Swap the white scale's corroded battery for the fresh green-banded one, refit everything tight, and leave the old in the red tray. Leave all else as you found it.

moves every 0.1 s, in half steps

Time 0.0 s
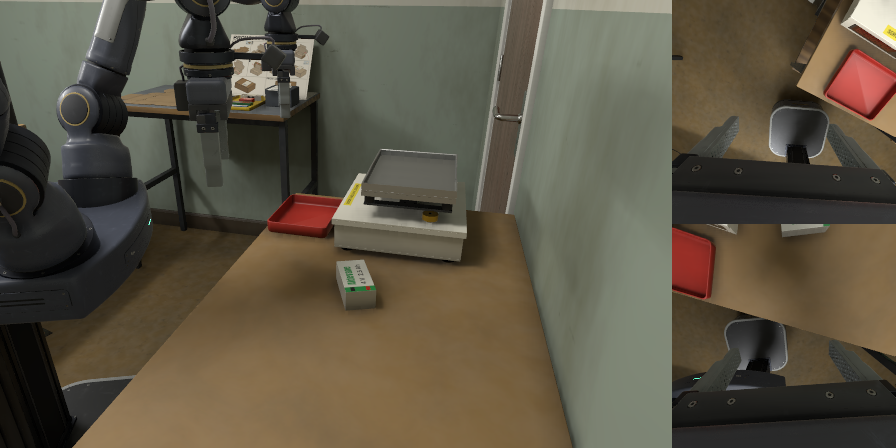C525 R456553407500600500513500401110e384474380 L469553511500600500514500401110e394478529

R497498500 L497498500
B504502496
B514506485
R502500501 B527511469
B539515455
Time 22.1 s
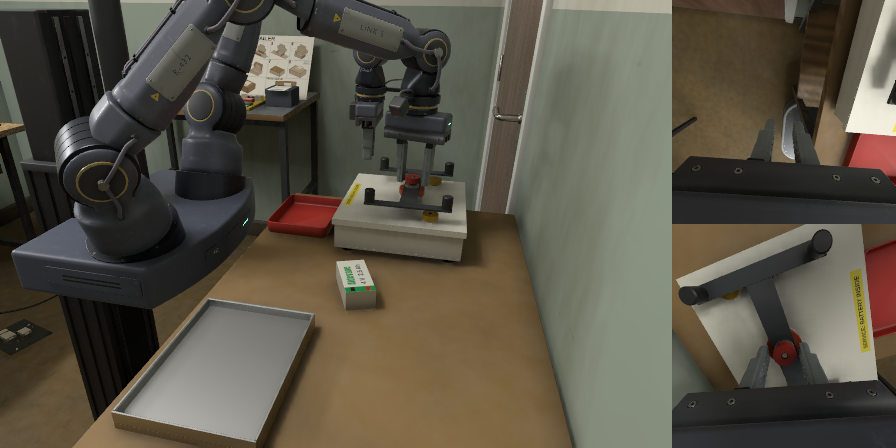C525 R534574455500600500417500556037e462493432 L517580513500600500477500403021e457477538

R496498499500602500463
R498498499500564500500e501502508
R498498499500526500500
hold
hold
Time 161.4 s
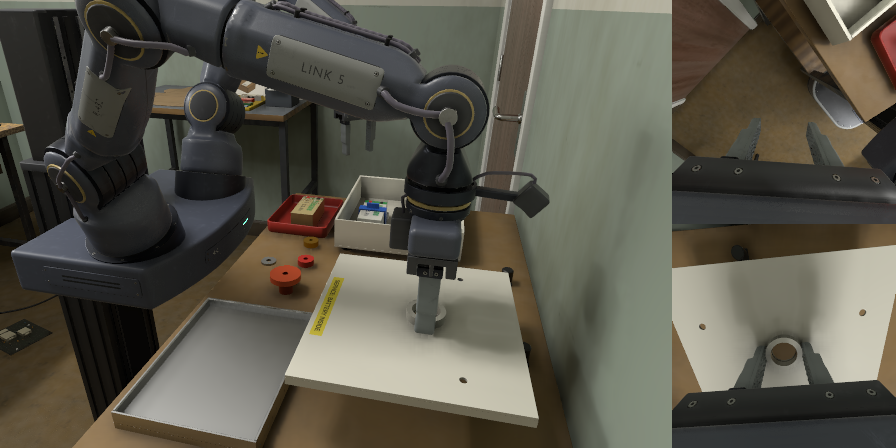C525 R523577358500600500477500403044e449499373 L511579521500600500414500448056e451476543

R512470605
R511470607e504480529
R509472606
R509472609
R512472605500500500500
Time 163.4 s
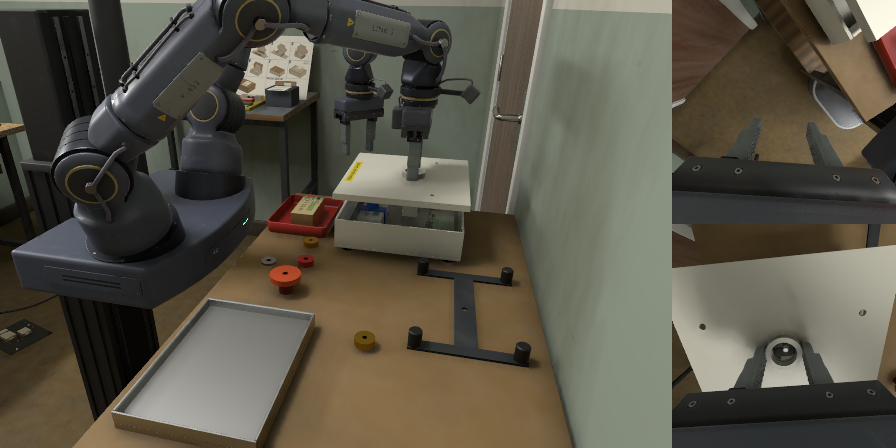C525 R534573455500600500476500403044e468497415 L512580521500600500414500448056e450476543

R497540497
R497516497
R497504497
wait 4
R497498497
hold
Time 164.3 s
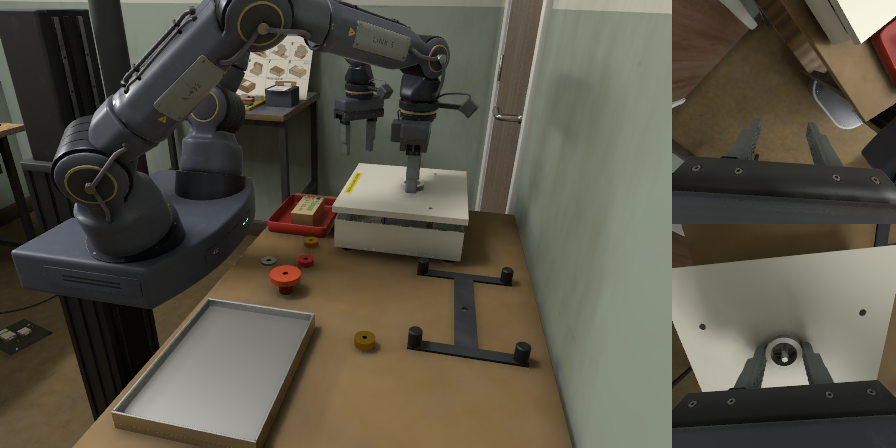C525 R534577455500600500476500403044e469499415 L512580522500600500414500448056e450476543

hold
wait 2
R497500497
R497502497
R498504499
R497506500
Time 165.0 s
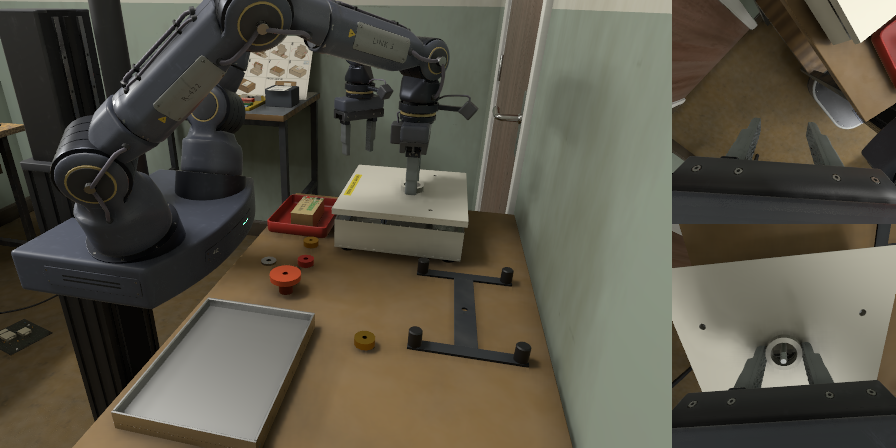C525 R534578455500600500476500403044e469499415 L512579521500600500414500448056e450476543

R497510500
R497514497
R498516499
R498514499
R498510499
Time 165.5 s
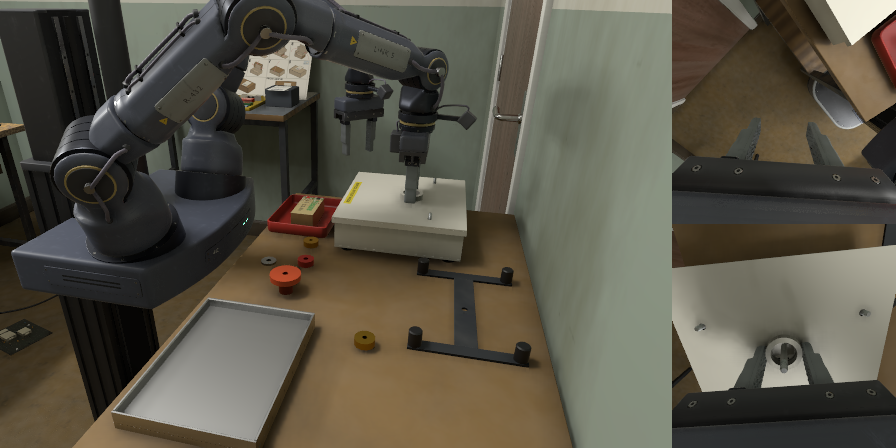C525 R534582455500600500476500403044e470500415 L512580521500600500414500448056e450476543

R498504499
hold
hold
R496502499500500500512
hold
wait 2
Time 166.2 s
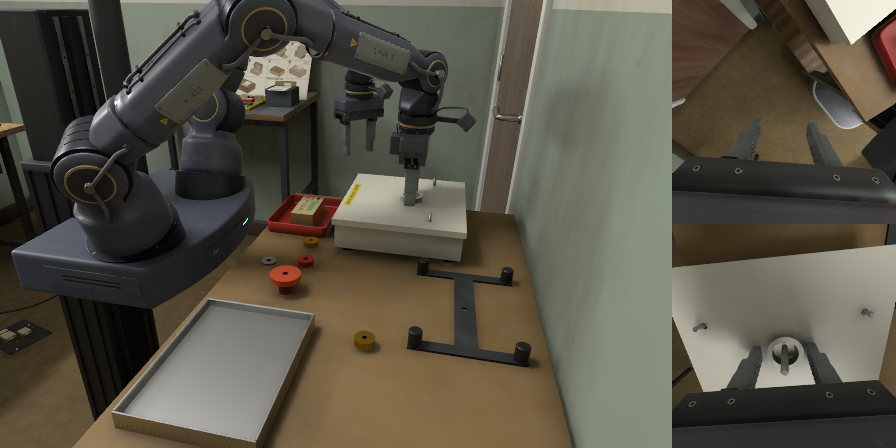C525 R534583455500600500476500403055e470500415 L512580522500600500414500448056e451476543

hold
hold
R498494496 L498492496500496500486
R498480496 L496478492500490500500
R497456495500490500487 L489472476500480500500
R493432486500472500500 L481478451500470500500
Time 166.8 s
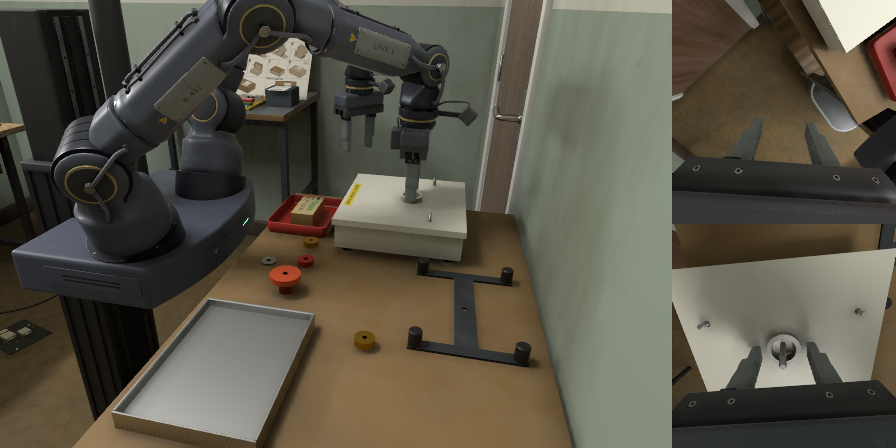C525 R534580454500600500477500403056e469499415 L511577520500600500417500444053e449476543

R487432466500460500500 L475486423500460500500
R479452441500458500500e474480450 L469492399500448500500
R473480419500454500500e469484433 L464498386500442500500
R467506398500446500500 L463500381500440500500
R462524389500442500500 L463498381500438500500
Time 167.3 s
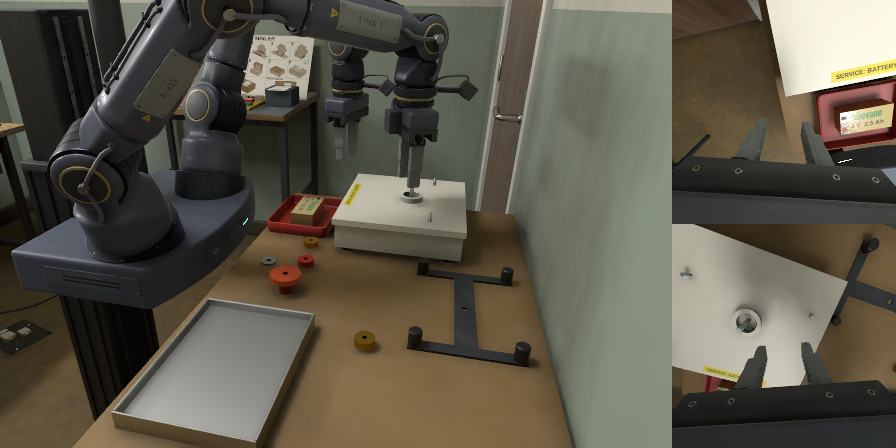C525 R528569437500600500522500402043e461493400 L503575492500600500455500411042e452475536

R462530386500440500500 L463498381500438500500
R461534383500436500500 L462498379500438500500
R461534383500438500500 L463500381498438499500
R460534385500438500500 L463500384497438500500
R462534389500438500500 L465498388497440500500
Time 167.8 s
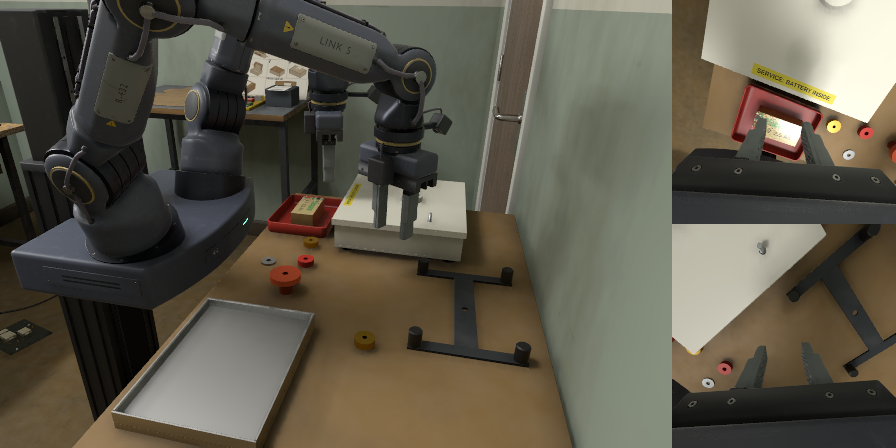C525 R518578405500600500571500430043e448493382 L493574460500600501510501401042e459475518

R462534386499438502500e460516441 L467506395500442500500
R462534386499438502500e462518443 L471522412500450500500
R464532390498440499500 L479544434498454499500
R469528405498446499500 L486564457497456500500
R476524428500458500500 L492564478497464500500
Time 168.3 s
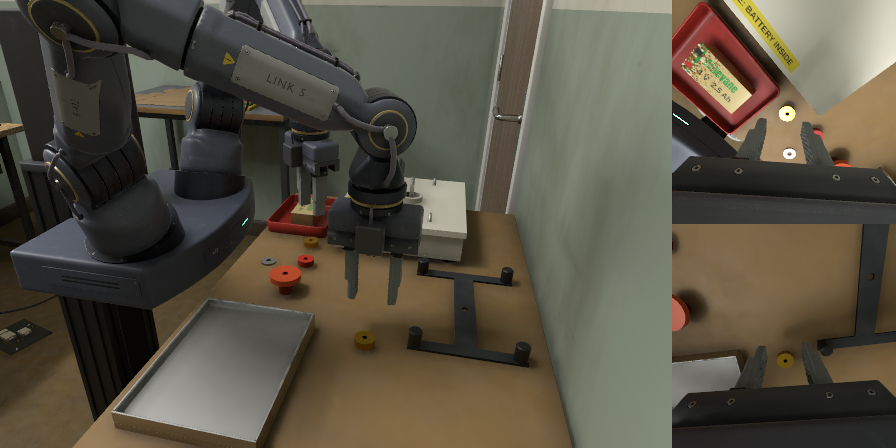C525 R510587377500600500596500474043e438496368 L487581439500600501551501414042e461479496

R484520453500472500500 L495550491498474499500
R491512477498484499500 L498528499498486499500
R495502493 L499510502
R497498500
L499498502500500500500
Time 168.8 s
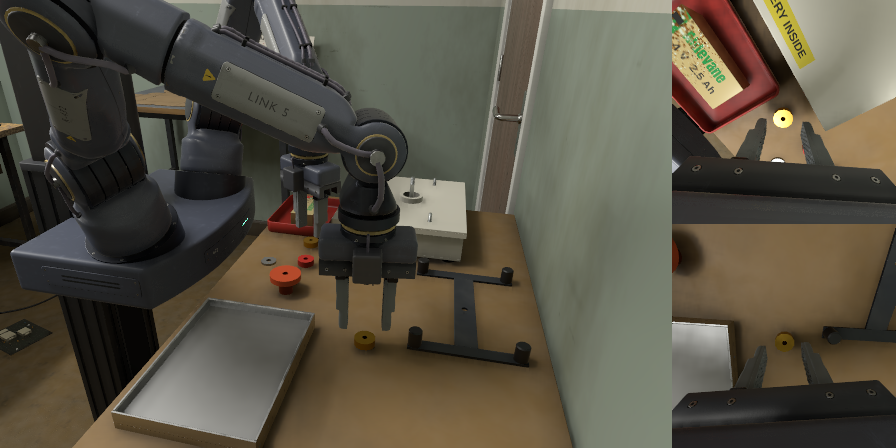C525 R507591368500600500600500493043e436498365 L487591437500600500565500424042e462481491

R499498502
hold
hold
L499498504
R501498506
L501500506
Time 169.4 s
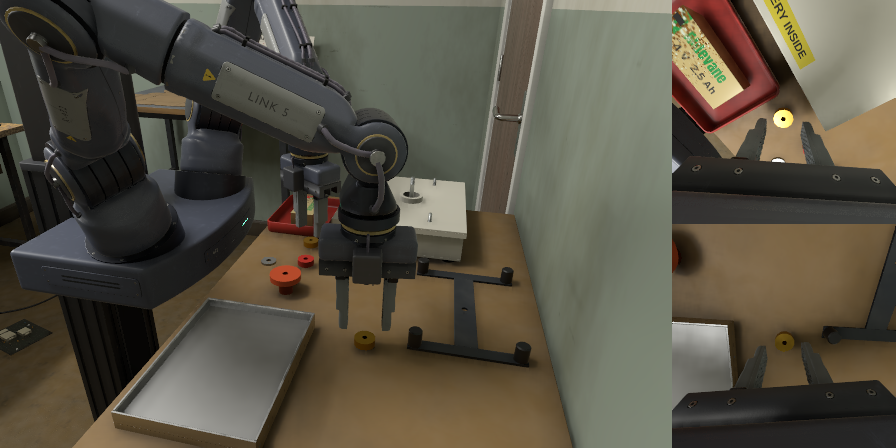C525 R507591368500600500600500492043e436498365 L487591437500600500565500424042e462481491

L499500504
hold
hold
R499508504 L499508502500500500493
R499518504 L499518502
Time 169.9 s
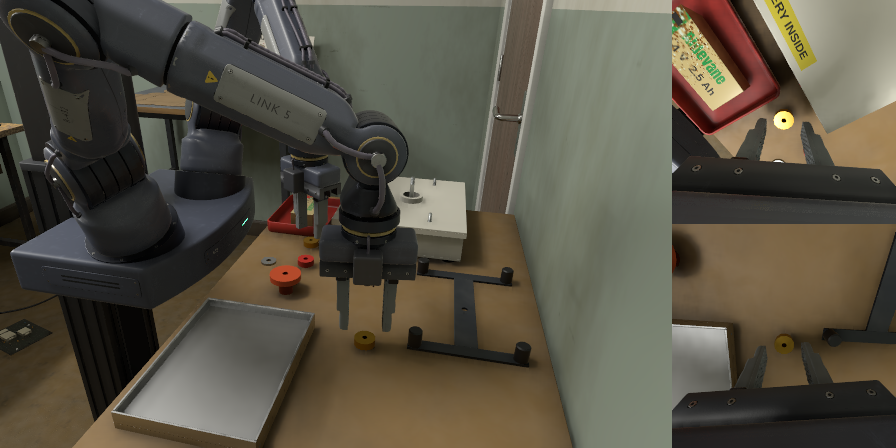C525 R507592368500600500600500492043e436498365 L487592437500600500565500424042e462481491

R499528502 L500528503
R499532502 L499532504
R499526502 L497526503
R499514502 L497514503
hold
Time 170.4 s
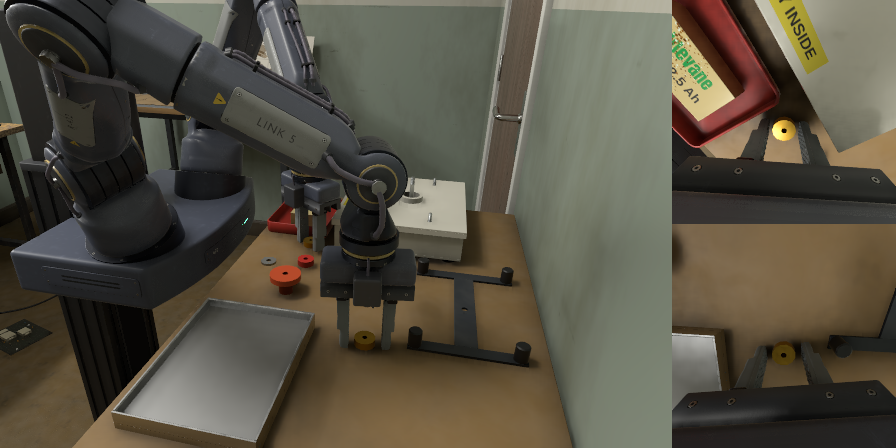C525 R507599368500600500600500492043e439501364 L486599437500600500565500424035e464484487

L500500503
R497498503500500500460 L499500502500500500465
R499498502500500500460 L499500502
R499498502500500500460
hold
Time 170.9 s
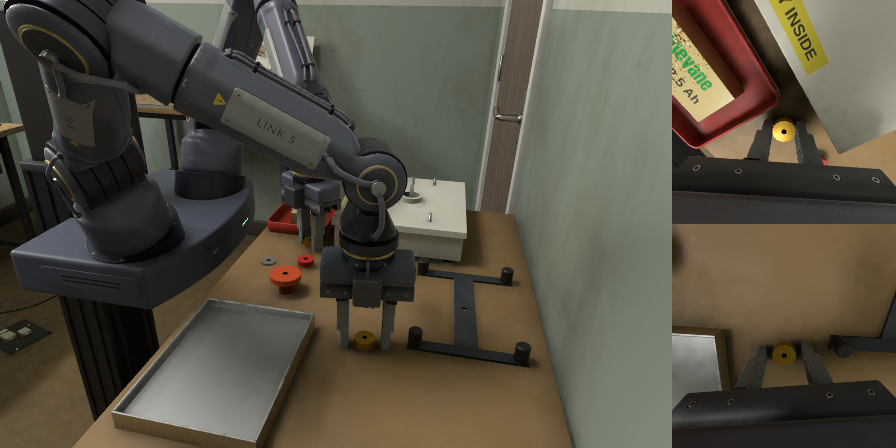C525 R507599368500600500600500492039e439501363 L487599437500600501565501424027e464484487

hold
R500498503500500500469
hold
hold
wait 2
L499486502
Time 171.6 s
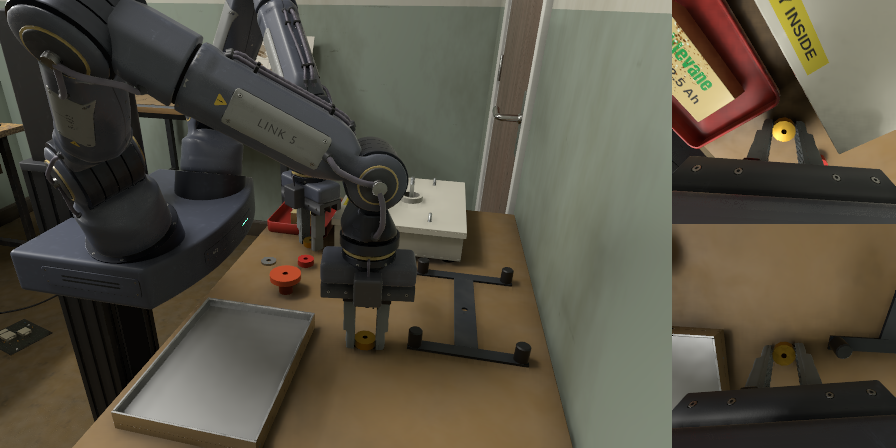C525 R507599368500600500600500492027e439501363 L487599437500600501565501424027e464484487

L499470502
L502444504498494499500
R497496503 L509424508500486500500
R497484503 L523412516500480500500
R502470507 L537414525500476500500
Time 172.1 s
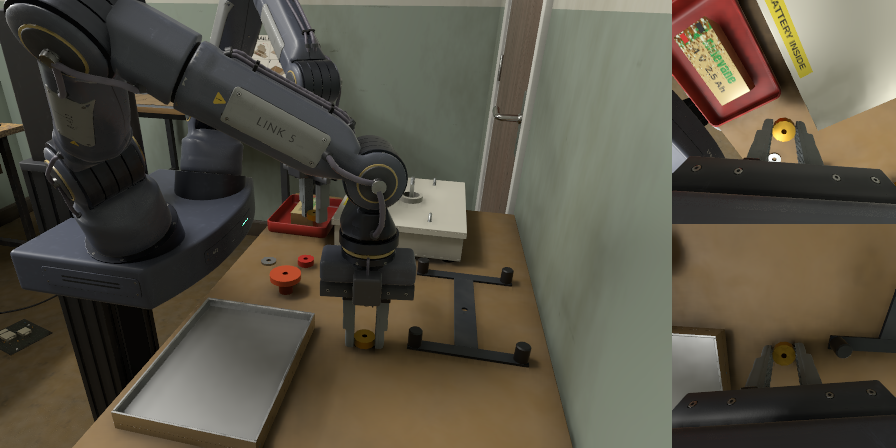C525 R507598369500600500600500492027e438501364 L488585438500600500570500428027e459479495

R511458524 L555430537500474500500
R522454546 L571452546500474500500
R534458569 L580464550500474500500
R543462587 L583470553500474500500
R546466595e546506530 L585472554500474500500
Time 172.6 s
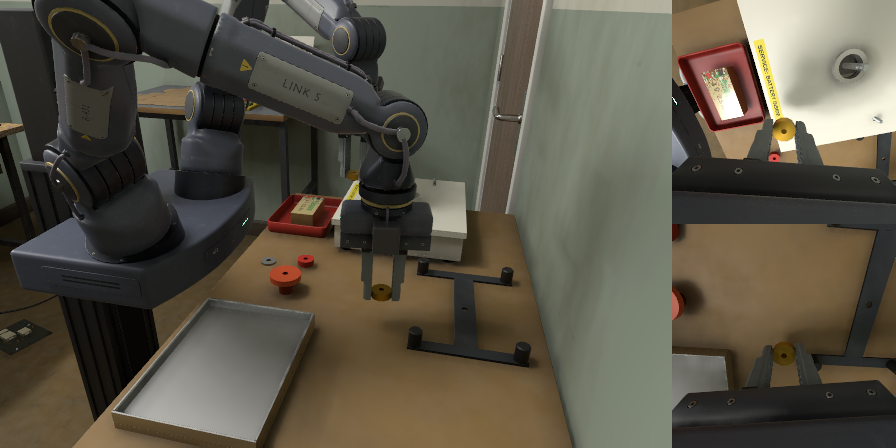C525 R514587383500600500600500492027e443498370 L509569450500600500587500450026e462478504

R546466595e549510532 L585472554500474500500
R545466594e550508536 L585476554501474498500
R545466594e551508542 L585482554501474498500
R545466594e554510547 L586494553500474500500
R545468594e553514552 L586504553500474500500
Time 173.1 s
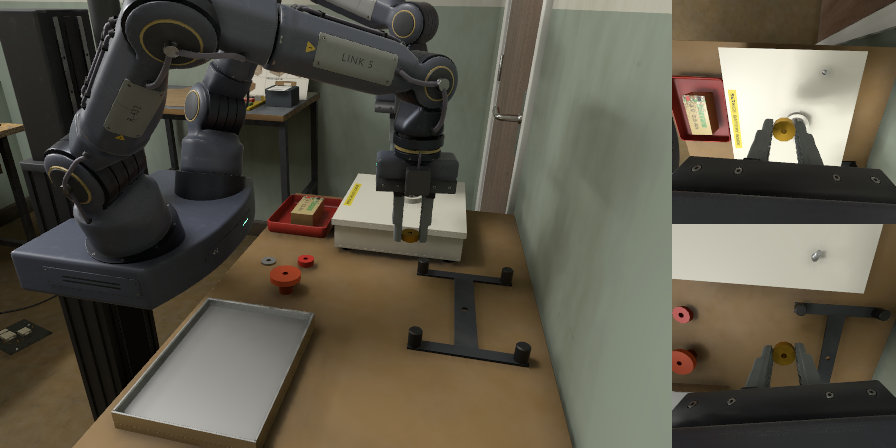C525 R526579405500600500600500492027e456500380 L530564463499600500596501470026e470482505

R545468591e554516554 L580510550501476498500
R541470585 L570516544500478497500
R534482575 L549532532500482497500
R524500553 L526548519500488500500
R513516531 L509546508500492500500
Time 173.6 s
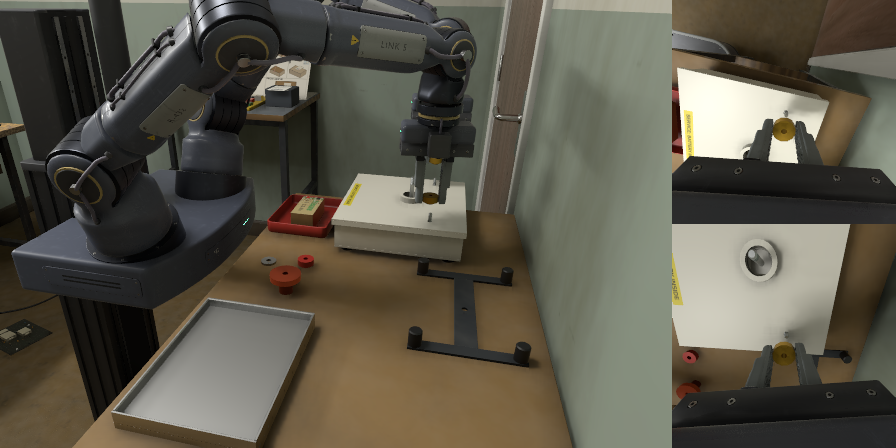C525 R538573429500600500600500492027e468504394 L549572475499600500600501491026e480489504

R504524511 L502532501
R499518502 L497516500
L497504500
hold
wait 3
R497498497 L497498497
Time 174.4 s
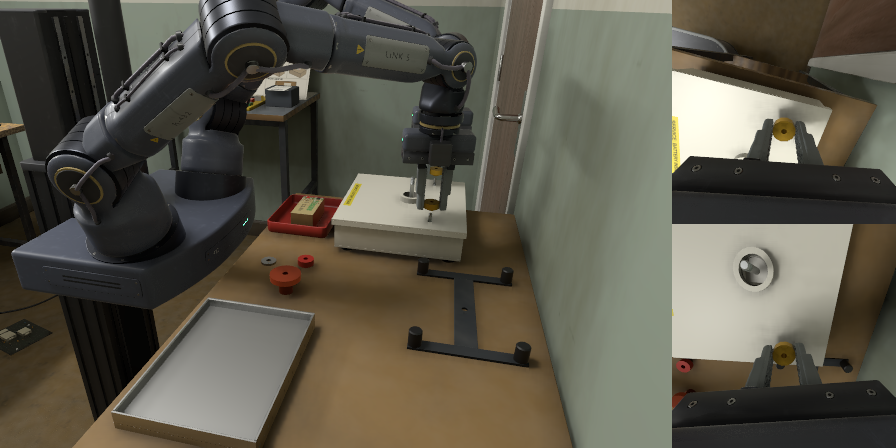C525 R538577430500600500600500492027e469505395 L549577475500600500600500492026e481490504

hold
hold
hold
R497500500
R497502500 L497502500
R498504499 L497506500
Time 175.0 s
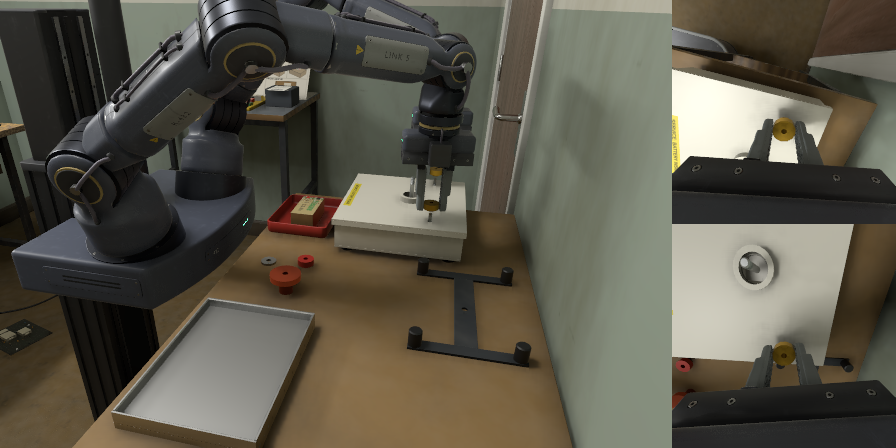C525 R538577430500600500600500492027e469505394 L549577475500600500600500492026e481490503

R498506499 L499508502
R497510500 L499508502
R497512500 L497510500
R499512502 L497514500
R499512502 L497514500
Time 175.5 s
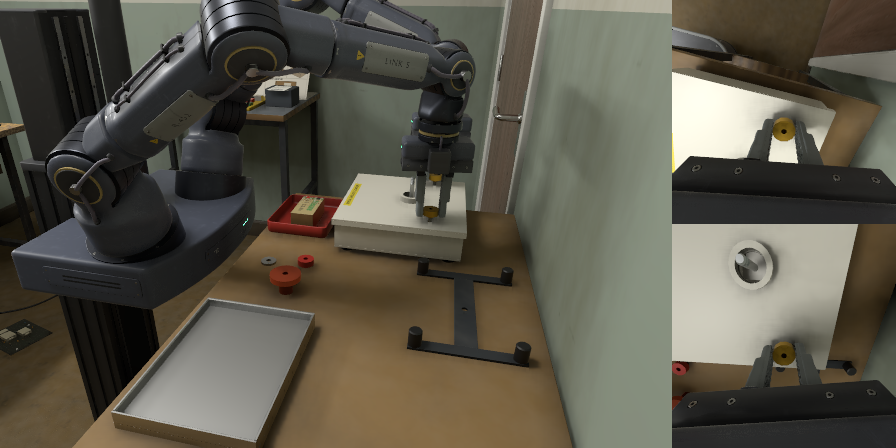C525 R538580430500600500600500492027e470506394 L549580475500600500600500492026e482491503

R497508500 L497508500
R497502500 L497502500
hold
hold
R497502500500544500500 L497502500500546500500
R497502500500590500500 L497502500500590500500
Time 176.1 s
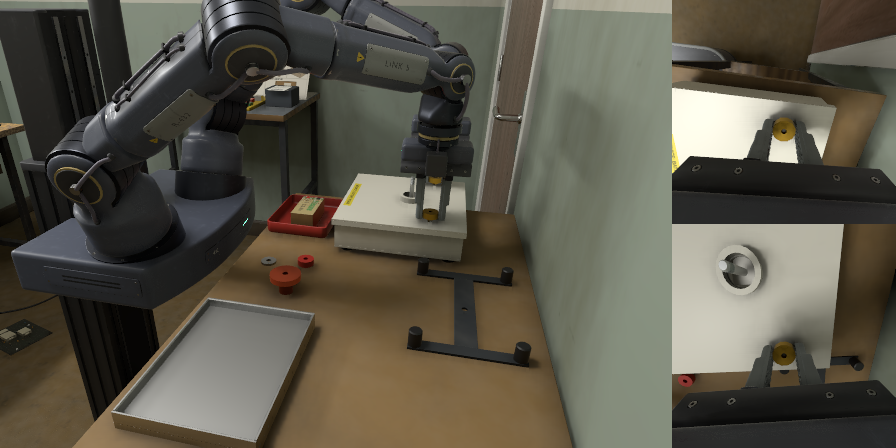C525 R538581430500600500596500471027e470506395 L549581475500600500596500471026e483491504

R497502500500608500500 L497502500500608500500
R497502500500608500500e500492516 L497502500500608500500
R497502500500606500500 L497502500500606500500
R497502500500610500500 L497502500500610500500
R497502500500610500500 L497502500500608500500
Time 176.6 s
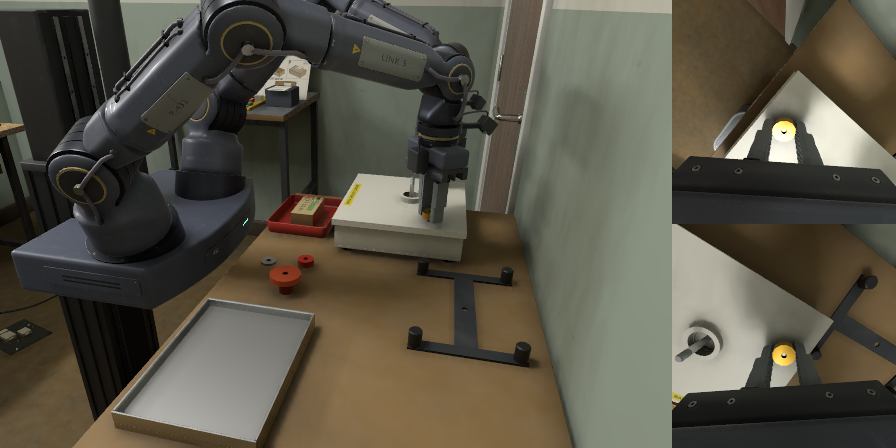C525 R538581430500600500537500407027e469502399 L549581475500600500537500407026e486493510

R497502500500608500500 L497502500500608500500
R497502500500610500500 L497502500500610500500
R497502500500608500500 L497502500500608500500
R497502500500610500500e500494518 L497502500500610500500
R497502500500610500500 L497502500500610500500
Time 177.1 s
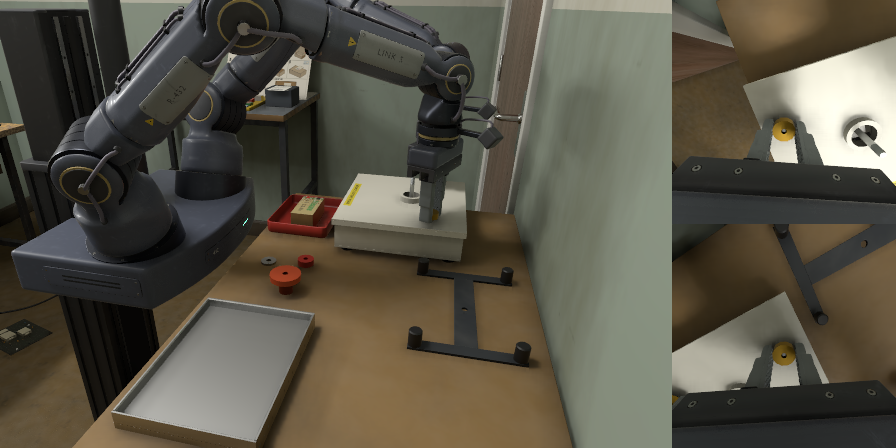C525 R538581430500600500434500425027e467499405 L549581475500600500434500425026e488495517

R497502500500608500500 L497502500500608500500
R497502500500608500500 L497502500500608500500
R497502500500608500500 L497502500500608500500
R497502500500608500500 L497502500500608500500
R497502500500608500500 L497502500500608500500e518522522
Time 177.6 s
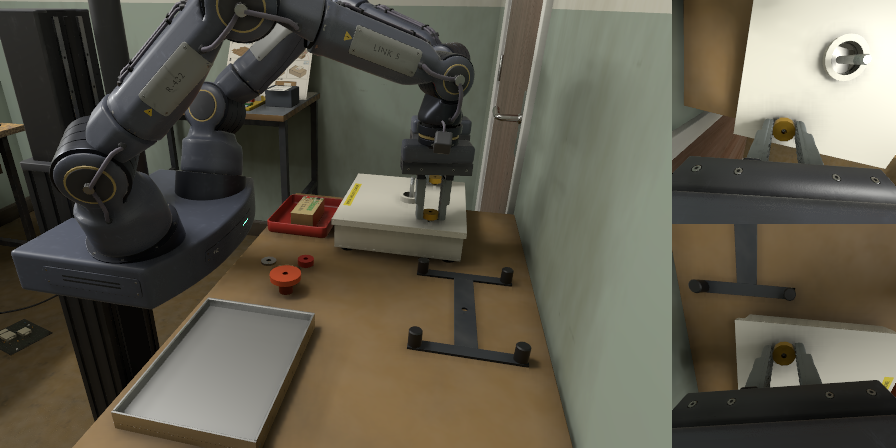C525 R538581430500600500400500506027e466496412 L549581475500600500400500506026e491498522

R497502500500608500500 L497502500500608500500
R497502500500610500500 L497502500500610500500
R497502500500604500510 L497504500500604500510
R497502500500568500509 L497504500500568500500
R497502500500526500500 L497504500500526500500
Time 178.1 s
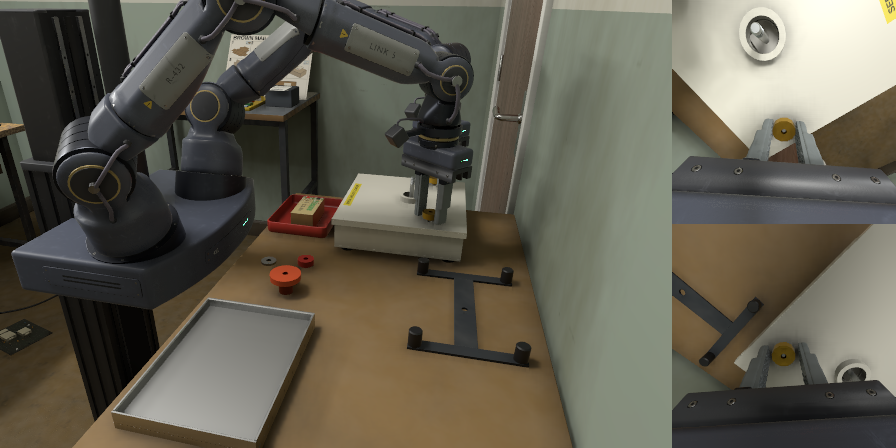C525 R538581430500600500441500580035e466495419 L549581475500600500441500580027e494501527

hold
hold
hold
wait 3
R497500500500454500500e506504479 L497498500500454500500
R497500500500408500500 L497498500500408500500
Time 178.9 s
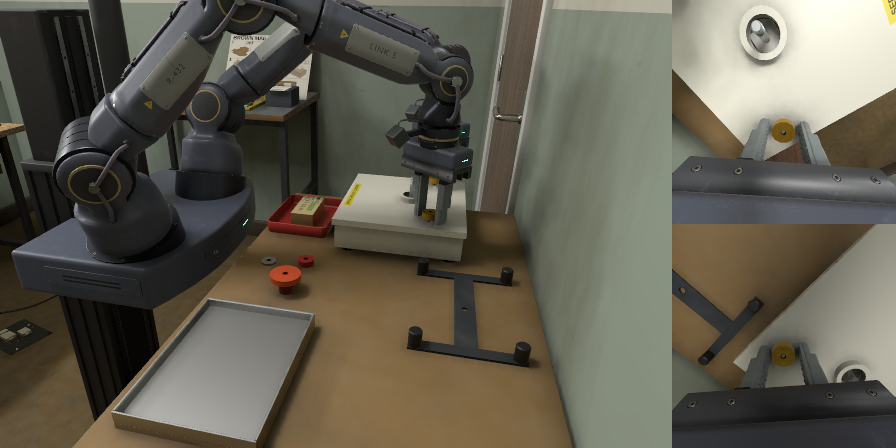C525 R538582430500600500432500573036e466495417 L549582475500600499432500573036e494501527

R498498499500392500500 L498496499502392501500
R498498499500390500500 L498498499502390501500
R498498499500386500500 L498498499500386500500
R497498500502388501500 L497498500501388498500
R497498500502392501500 L497498500500390500500
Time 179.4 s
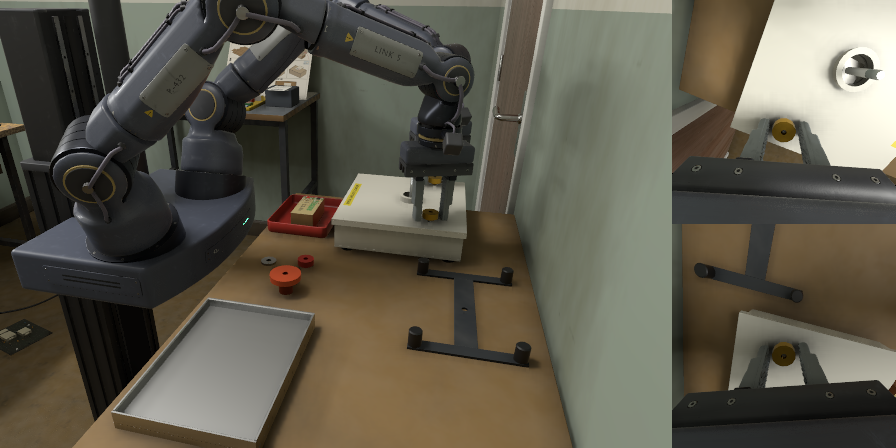C525 R538582430500600500402500479036e467497410 L549582475500600500402500479036e491497521

R498500499500390500500 L498498499500390500500
R497500500500390500500 L499498502500390500500
R497498500500390500500e507518469 L497498500500390500500e494496482
R497498500500390500500 L497498500500390500500
R498498499500390500500 L498498499500390500500
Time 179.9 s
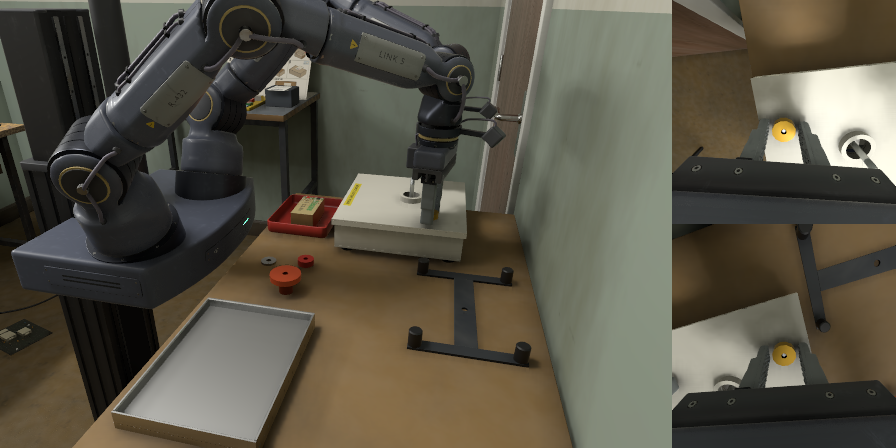C525 R538582430500600500468500405036e468500403 L549582475500600500468500405036e488494515

R497498500500388500500 L500496500500388500500
R497500500500388500500 L499498502500390500500
R499500502502388501500 L497498500500390500500
R499498502500390500500 L497498500500388500500
R498498499500388500500 L497498500500386500500
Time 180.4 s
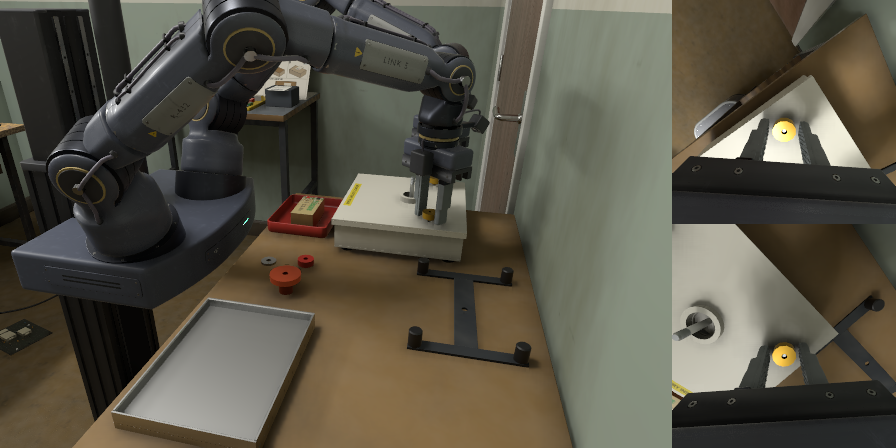C525 R538582430500600500566500425036e469504398 L549581475500600500566500425036e485492509

R497498500500388500500 L497498500500388500500
R497498500500390500500e508522478 L497498500500390500500
R497498500500388500500 L497498500500388500500
R498500499500388500500 L497500500502388501500
R497500500500396500464 L500500500502396501464
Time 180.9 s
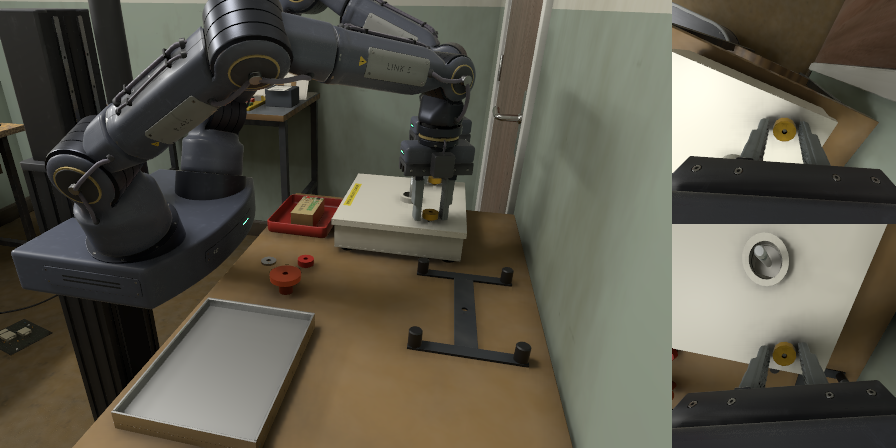C525 R538581430500600500598500519036e471508393 L549581475499600500598501519036e482491501

R499498502500432500500 L500498500501432498500
R499498502500472500500 L497498500501472498500
R497498500501494498500
R497500500
R497500500500500500500
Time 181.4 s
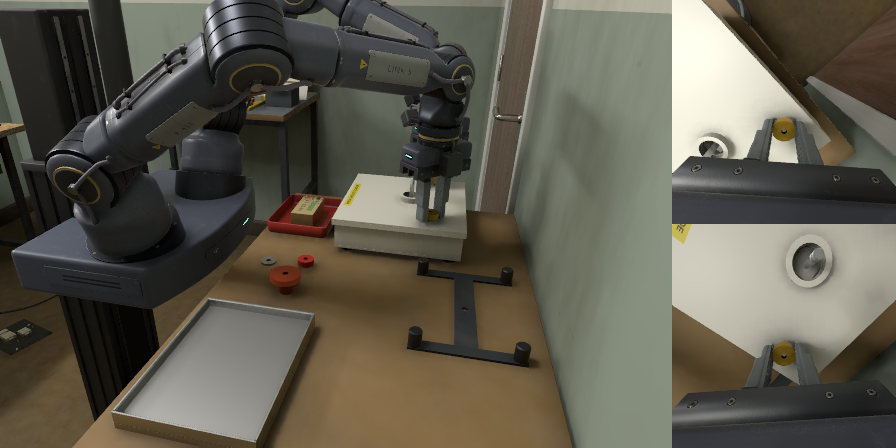C525 R538581430500600500587500548027e471509392 L549581475500600500588500548027e481491498

hold
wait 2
R497500500500546500500 L497498500500546500500
R497500500500594500500 L497498500500592500500
R497500500500610500500e499490514 L497498500499610502500
R497500500500612500500 L497498500499612502500
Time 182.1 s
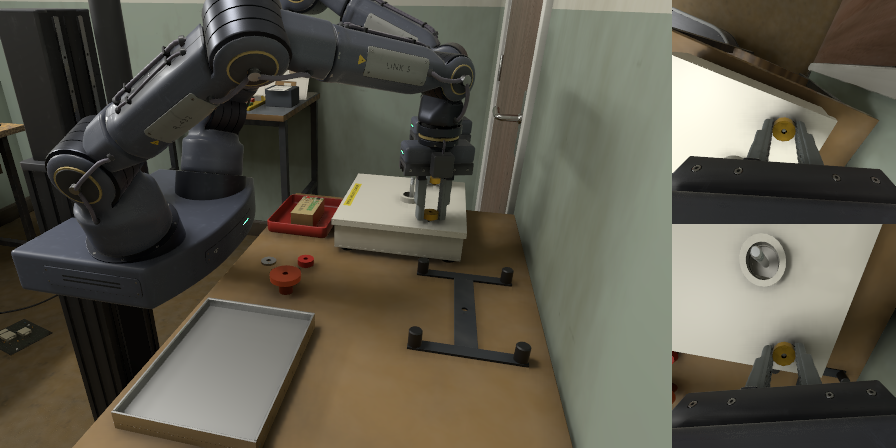C525 R538581430500600500600500506027e470507394 L549581475500600500600500507027e482491502

R497500500500612500500 L497498500500612500500
R497500500500610500500 L497498500500608500500
R497500500500610500500 L499498502499610502500
R497500500500610500500 L499498502500610500500
R497500500500612500500e499492517 L499498502500612500500e519512531
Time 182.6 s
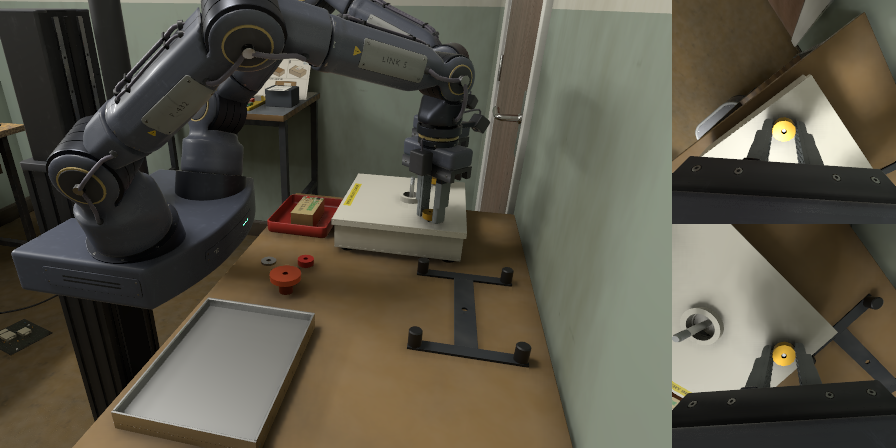C525 R538581430500600500547500412027e469502399 L549581475500600500547500412027e485492510

R497500500500612500500 L499498502500612500500
R497500500500612500500 L497498500500612500500
R497500500500610500500 L497498500500610500500
R497500500500610500500 L497498500500610500500
R497500500500612500500 L497498500500612500500
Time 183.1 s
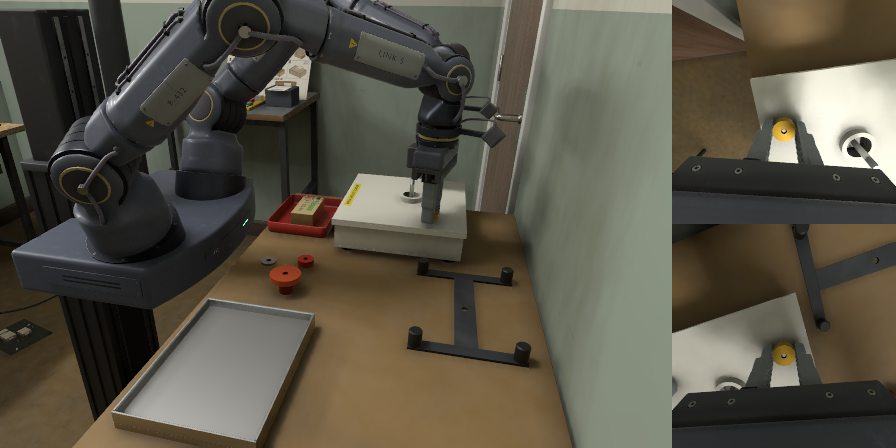C525 R538581430500600500456500410027e467499405 L549581475500600500456500410027e489495517

R497500500500610500500 L497498500500610500500
R497500500500610500500e500496518 L497498500500610500500
R497500500500612500500 L497498500500614500500
R497500500500608500500 L497500500500610500500
R497500500500612500500 L497500500500612500500
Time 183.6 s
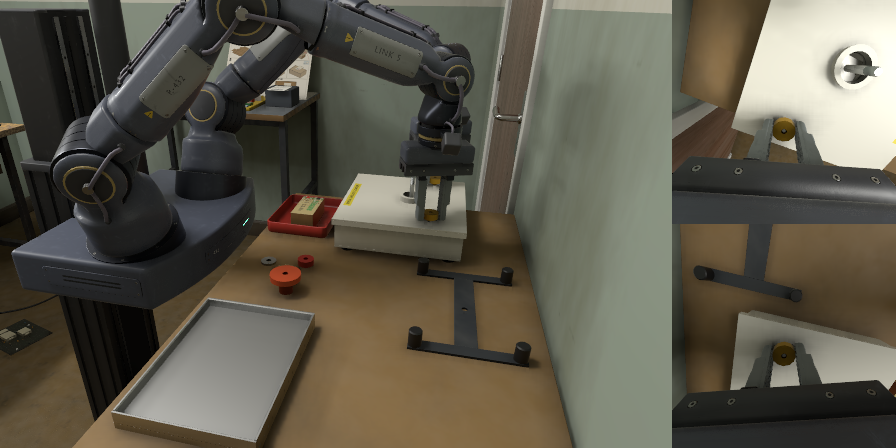C525 R538582430500600500400500502027e466496411 L549581475500600500400500503027e491498522

R497500500500612500500 L497500500500612500500
R497500500500610500500 L497500500500610500500
R497500500500606500510 L497500500500606500510
R497500500500568500500 L497500500500568500509
R497500500500528500500 L497498500500526500500
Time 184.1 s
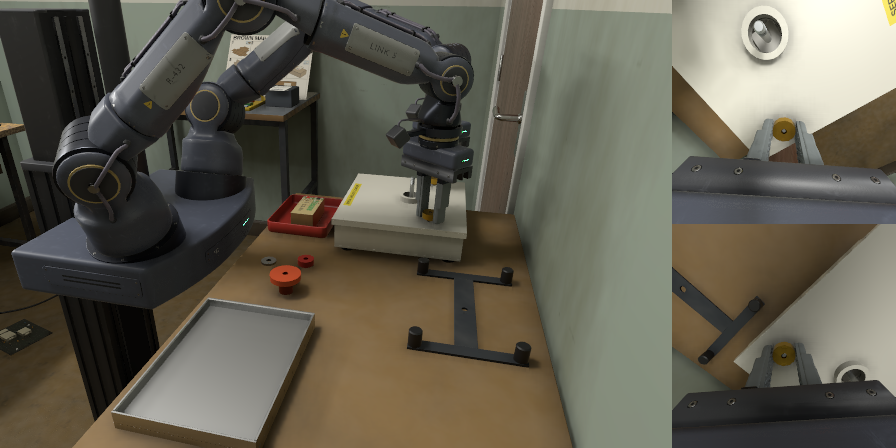C525 R538582430500600500441500581027e465495418 L549581475500600500441500581027e494501527

L497498500500506500500
hold
hold
hold
hold
R498498499500454500500 L498500499500452500500
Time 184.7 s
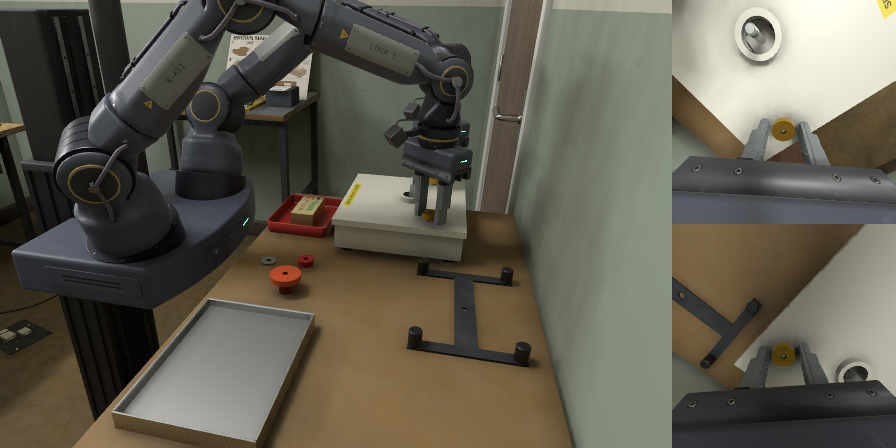C525 R538582430500600500443500582037e466495419 L549581475500600500443500582036e494501527

R497498500500408500500 L498500499500406500500
R498498499500392500500e505510465 L498498499500392500500e494490485
R497498500500388500500 L497498500500390500500
R498498499500388500500 L497498500500388500500
R497498500500388500500 L497498500500388500500
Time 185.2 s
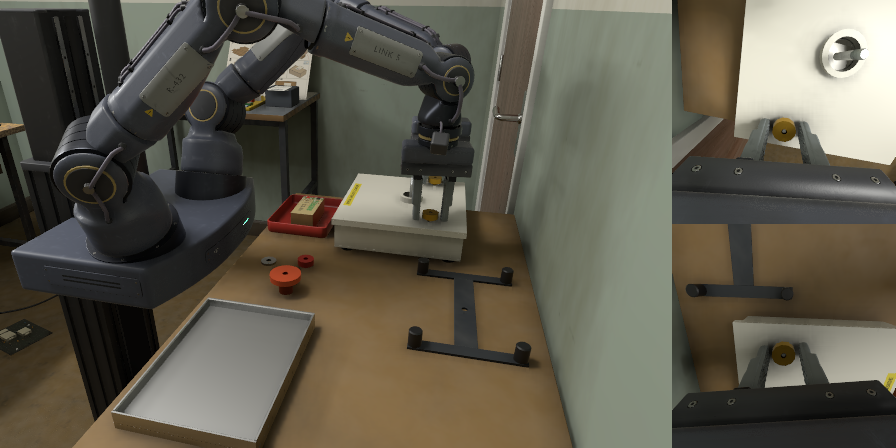C525 R538582430500600500401500511037e467496411 L549582475500600500401500511036e491498522

R498498499500388500500 L497498500500388500500
R498500499500390500500 L498498499500390500500
R497500500502390501500 L498498499502390501500
R497498500502390501500 L497498500502390501500
R498498499500390500500e507516472 L497500500500390500500
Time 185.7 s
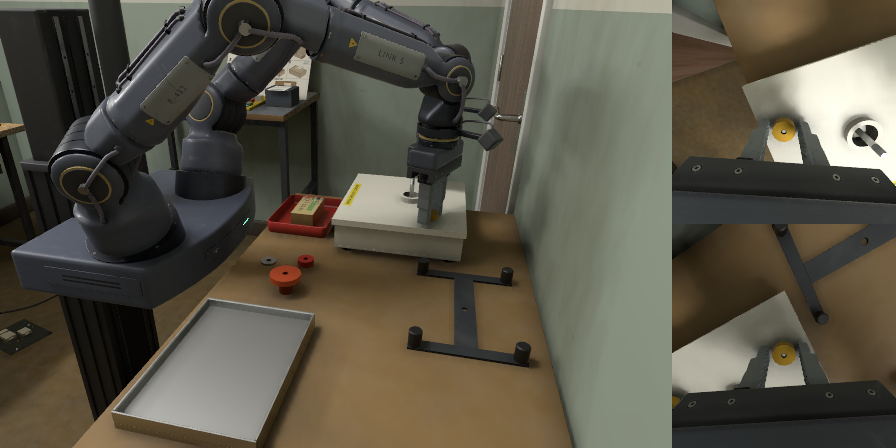C525 R538582430499600500449500414037e468499405 L549582475499600500449500414036e489495516

R497498500501388498500 L497498500501388498500
R497500500500390500500 L497498500501390498500
R497498500500388500500 L497500500500388500500
R499498502500388500500 L499500502500388500500e495500481
R498498499500388500500 L500498500500388500500
